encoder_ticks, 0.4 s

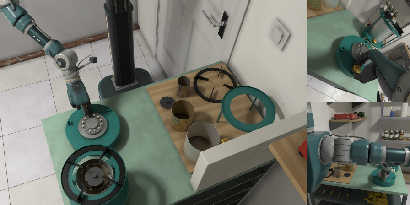R joints 66 82 -96 112 43 -37 52, 471 -342 77, -1 0 -100, 100 4 -1, 25, tips 16 27 124, 24 67 125, 6 67 125, -10 43 56, -22 42 51. Torso joints 805. Base. Camera 1228 -382 1212, -50 23 -84, 38 92 3
2800,2985,961,3327,2539,1629,2644,25,16,27,124,24,67,125,6,67,125,-10,43,56,-22,42,51,805,0,0,2048

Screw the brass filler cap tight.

2804,2876,967,3368,2408,1222,3205,10,17,43,120,23,59,123,6,60,123,-11,42,56,-21,41,52,804,0,0,2048
